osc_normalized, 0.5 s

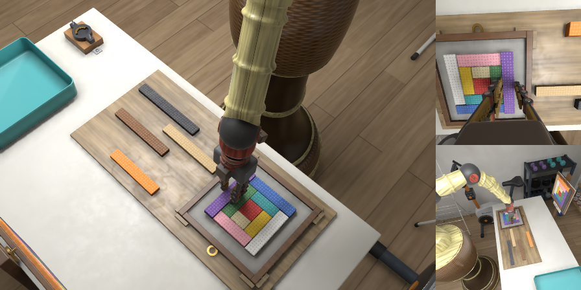R 625 81 50, 0 0 -100, -31 -95 0, 28. Base. Camera 1104 232 1093, -48 -19 -86, -42 90 3

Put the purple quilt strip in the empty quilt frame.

[0.000, 0.000, 0.000, 0.000, 0.000, 0.000, 0.34, 0.000, 0.000, 0.000]
